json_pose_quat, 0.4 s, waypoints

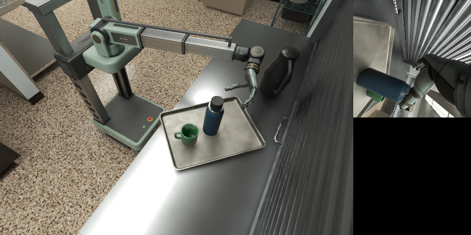R 891 -75 194, -47 -82 -32, 87 -50 0, 96, tips 15 -12 123, 21 106 124, 4 106 125, -12 107 122. Camera 973 -710 886, -30 48 -82, 86 52 -1
{"arm": {"position": [0.891, -0.075, 0.194], "rotation": [0.292, 0.705, 0.406, -0.503], "gripper": 0.096, "thumb": [0.015, -0.012, 0.123], "index": [0.021, 0.106, 0.124], "middle": [0.004, 0.106, 0.125], "ring": [-0.012, 0.107, 0.122]}}

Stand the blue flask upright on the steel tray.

{"arm": {"position": [0.897, -0.064, 0.203], "rotation": [0.292, 0.704, 0.406, -0.504], "index": [0.021, 0.105, 0.124], "ring": [-0.012, 0.106, 0.122]}}
